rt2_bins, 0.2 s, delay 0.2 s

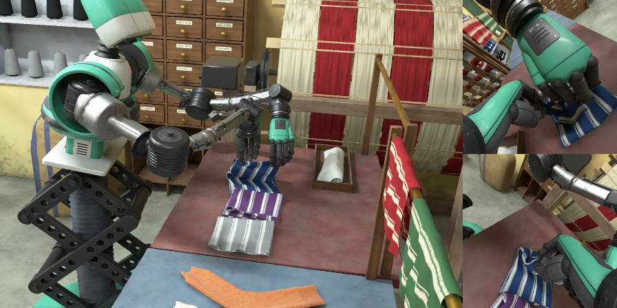R 466 -8 887, 0 -3 -100, -2 100 -3, 1, tips 16 42 122, 21 57 125, 4 58 124, -12 54 122, -28 56 110. L 568 0 885, 0 -3 -100, -3 100 -3, 0, tips 16 -43 122, 21 -57 125, 4 -58 125, -12 -53 122, -28 -55 109. Base. Camera 478 -1451 1513, -3 92 -39, 100 4 3

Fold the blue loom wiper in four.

0 130 143 135 130 129 124 255 128 128 128 128 128 128 128 128 128 128 128 128 128 128 128 130 141 136 130 128 124 254 128 128 128 128 128 128 128 128 128 128 128 128 128 128 128 128 128 128
